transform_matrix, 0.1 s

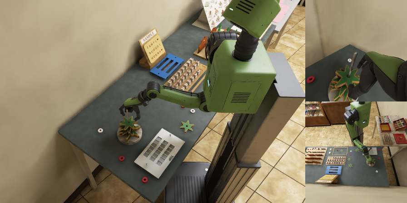R 471 -126 134, 11 29 -95, 94 -34 0, 38, tips 18 11 117, 15 82 116, 6 45 63, -10 43 56. Base. Camera 336 644 1159, 1 -65 -76, -100 -2 1
matrix: 0.327 0.939 0.105 0.471 0.892 -0.344 0.293 -0.126 0.311 -0.002 -0.950 0.134; gripper: 0.038; thumb: 0.018 0.011 0.117; index: 0.015 0.082 0.116; middle: 0.006 0.045 0.063; ring: -0.010 0.043 0.056
base: 0.000 0.000 0.000

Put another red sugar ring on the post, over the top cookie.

matrix: 0.256 0.967 0.017 0.480 0.947 -0.254 0.196 -0.141 0.194 -0.034 -0.980 0.148; thumb: 0.016 0.010 0.117; index: 0.015 0.084 0.117; middle: 0.006 0.043 0.070; ring: -0.010 0.041 0.062
base: 0.000 0.000 -0.001
